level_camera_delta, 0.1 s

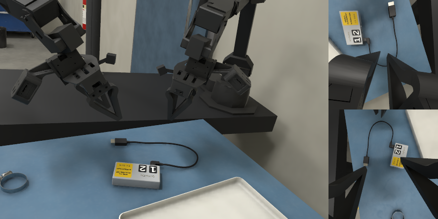R -73 239 469, 53 84 15, 47 -13 -88, 66. L 55 252 511, -17 98 5, 27 -1 96, 14. Camera 363, 6 43 90, 99 -14 0

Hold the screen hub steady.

R507515493506515497500 L498512493501490502501
